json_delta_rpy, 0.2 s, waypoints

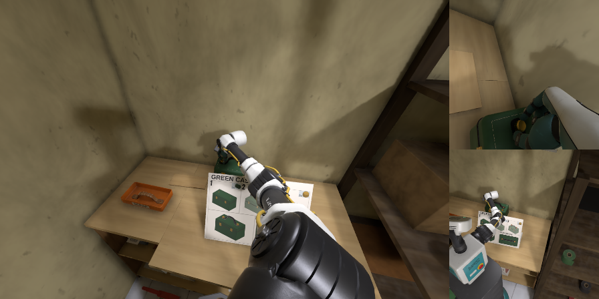R 476 -662 945, 0 0 -100, 94 -34 0, 9, tips 15 30 125, 15 64 126, 6 44 74, -10 40 66, -22 39 60. Base. Head -54 37. Camera 42 -78 1568, 47 -65 -60, -81 -58 0

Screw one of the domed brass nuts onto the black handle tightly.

{"arm": {"position": {"x": 0.3, "y": -0.2, "z": -0.1}, "rotation": {"roll": 0.1, "pitch": 0.0, "yaw": -0.3}, "grip": 0.07, "thumb": {"thumb_x": 0.3, "thumb_y": 1.0, "thumb_z": -0.7}, "index": {"index_x": -0.1, "index_y": -2.7, "index_z": -0.6}, "middle": {"middle_x": -0.1, "middle_y": 0.3, "middle_z": -0.3}, "ring": {"ring_x": 0.0, "ring_y": 0.0, "ring_z": -0.4}, "little": {"little_x": 0.2, "little_y": 0.0, "little_z": 0.2}}}
